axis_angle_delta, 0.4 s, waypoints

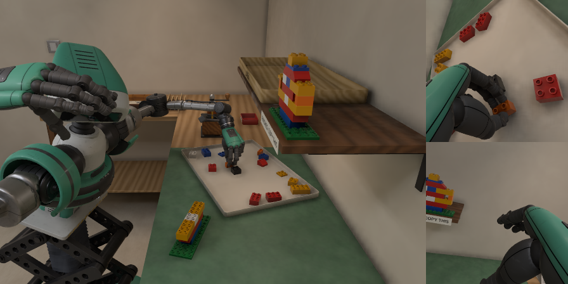R 404 -440 464, 58 42 -70, 80 -12 59, 96, tips 15 -12 123, 21 106 124, 4 106 125, -13 107 122, -28 104 102. L 526 328 31, 0 1 -100, -58 82 1, 10, tips 15 -34 124, 24 -59 125, 6 -59 125, -10 -40 62, -21 -39 56. Base. Camera 683 -865 621, -17 91 -39, 98 19 1

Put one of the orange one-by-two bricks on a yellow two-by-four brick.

right position: 0.0 0.0 0.0; rotation: -0.74 -0.67 -0.08 0.1; index: 0.0 0.0 0.0; middle: 0.0 0.0 0.0; ring: 0.0 0.0 0.0
left position: -0.6 -5.1 3.9; rotation: -0.07 0.07 -1.00 5.4; gripper: 0.0; thumb: 0.3 -2.8 -1.2; index: -0.3 1.5 -0.6; middle: -0.1 1.3 -0.6; ring: 0.0 -0.1 -0.4; little: 0.0 -0.1 -0.3
base: 0.0 0.0 0.0
